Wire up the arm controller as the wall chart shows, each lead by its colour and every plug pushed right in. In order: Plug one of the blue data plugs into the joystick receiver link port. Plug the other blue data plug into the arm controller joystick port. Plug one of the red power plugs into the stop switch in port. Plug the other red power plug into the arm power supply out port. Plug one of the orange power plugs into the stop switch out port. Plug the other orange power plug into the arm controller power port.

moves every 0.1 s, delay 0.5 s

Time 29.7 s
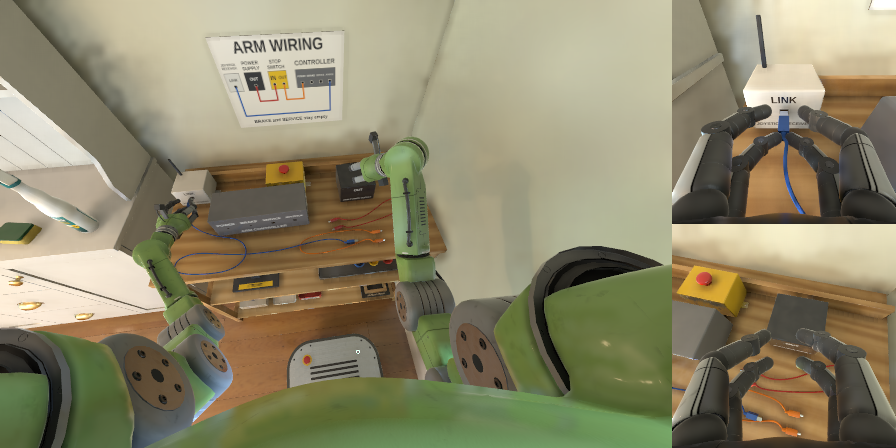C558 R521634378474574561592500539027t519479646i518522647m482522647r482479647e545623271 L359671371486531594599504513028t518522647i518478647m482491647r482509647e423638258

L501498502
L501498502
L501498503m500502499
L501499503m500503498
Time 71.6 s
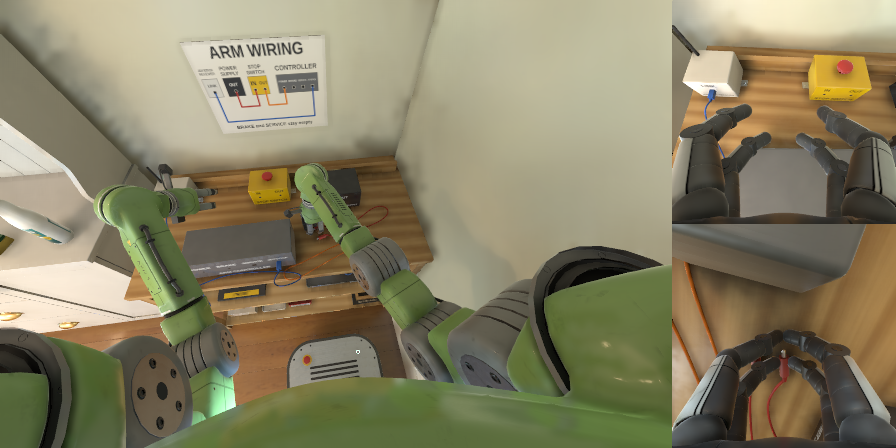C558 R477680352491600496459500591000t518493646i518506646m482512647r482488647e522614288 L399633347491575566599500514072t518544647i518456647m482477647r482523647e441620246

R499478513500524511500 L510498531501504500500
R498483518498527513500 L519497543501506500500
R498488522497528514500 L530495547502507500500
R497491525496527514500 L544493537503508500500
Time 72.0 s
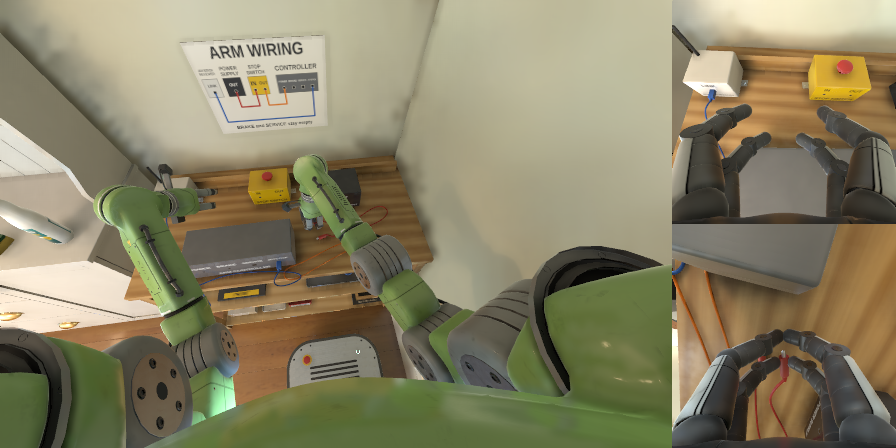C558 R477671352490599497462499592000t518493646i518506646m482512647r482488647e523611287 L399633347491575566599500514072t518544647i518456647m482477647r482523647e441620246

R497493524495526514500 L556491523503508500500
R497491523495526515500 L562490510503508500500
R497491523494526516500 L563490501503508500500
R495490523492525517500 L561492491503508500500
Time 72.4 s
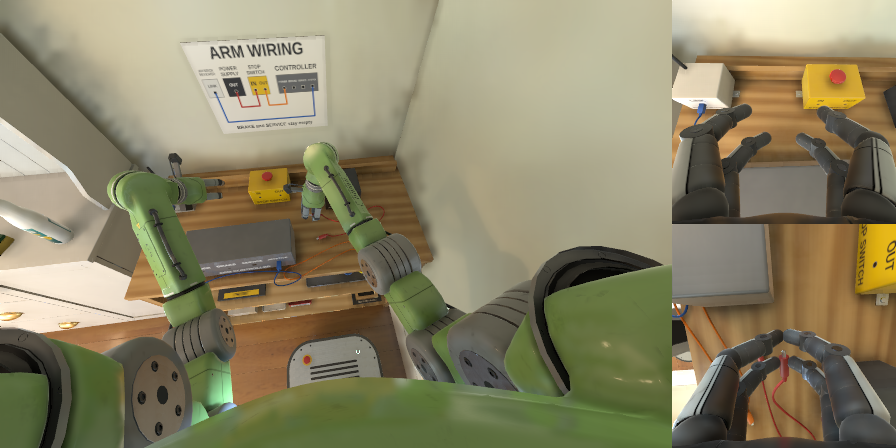C558 R476662358475597502494497600000t518493646i518506646m482512647r482488647e526608288 L403633359494574567600499509072t518544647i518456647m482477647r482523647e438619255

R493490523491524517500 L558493481503508499500
R492488522490523517500 L550495467503508499500
R491486520489523517500 L539495457503508499500
R491484517488522517500 L527496459502507500500
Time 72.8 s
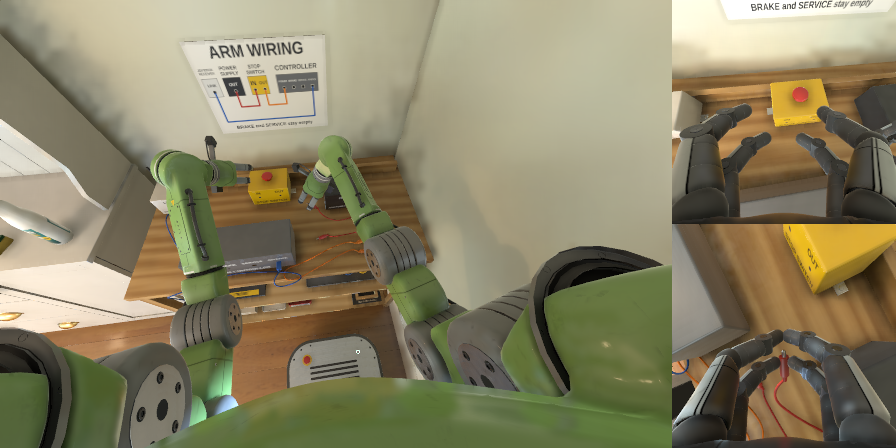C558 R473659368457590508533507594000t518493646i518506646m482512647r482488647e529607291 L425630370502572569600499498072t518544647i518456647m482477647r482523647e442617259

R489482514487521518500 L517498469501505500500
R489481508486520519500 L508499484
R491482500485519519500e502500498 Le500505501
R495485488485517519500
